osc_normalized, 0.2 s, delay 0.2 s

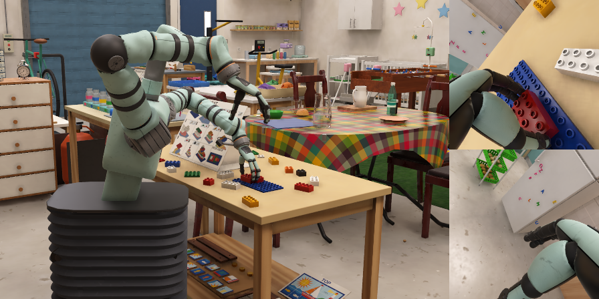R 371 -311 342, 0 0 -100, 91 -42 0, 81, tips 13 -10 103, 18 89 104, 3 90 105. L 431 253 30, 3 2 -100, -53 85 0, 58, tips 13 -7 104, 18 -78 105, 3 -79 105. Base. Camera 220 -1742 563, 6 98 -21, 100 -6 0

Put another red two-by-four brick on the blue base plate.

[-0.002, -0.002, 0.000, 0.000, 0.000, 0.000, -1.00, 0.000, 0.000, 0.000, 0.000, 0.000, 0.000, 0.000, 0.000, 0.000, -0.001, -0.002, -0.036, 0.000, 0.000, 0.000, -0.05, 0.006, -0.056, -0.031, 0.000, 0.044, -0.012, 0.000, 0.019, -0.006, 0.000, 0.000, 0.000]
